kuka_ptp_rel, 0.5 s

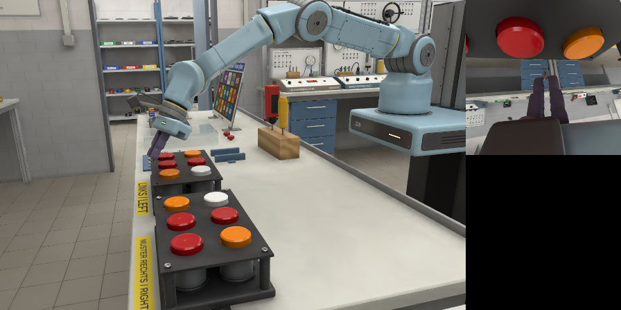R joints -16 71 -19 52 38 36 126, 839 146 118, 51 22 -83, -41 91 -2, 8. Torso joints 584. Base. Camera 831 952 335, -21 -94 -28, -97 23 -3

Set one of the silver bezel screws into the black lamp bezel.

PTP_REL {A1 -5.33, A2 4.21, A3 -2.02, A4 -7.14, A5 -1.33, A6 1.84, A7 4.47}
GRIP(5.1)
